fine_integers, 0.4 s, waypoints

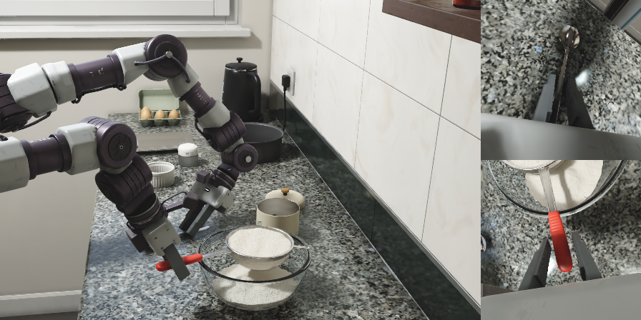R 512 254 84, 17 39 -91, 91 -42 0, 38. L 331 480 6, -18 -70 -69, -97 25 0, 21. Camera 1146 -459 669, -54 76 -36, 81 58 2
51172,25374,8379,-24035,-15370,-5330,3801,33138,47959,599,14882,-19219,6352,2050

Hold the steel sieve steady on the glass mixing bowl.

51190,25377,8363,-24044,-15362,-5326,1,33102,47963,528,14925,-19239,6359,29
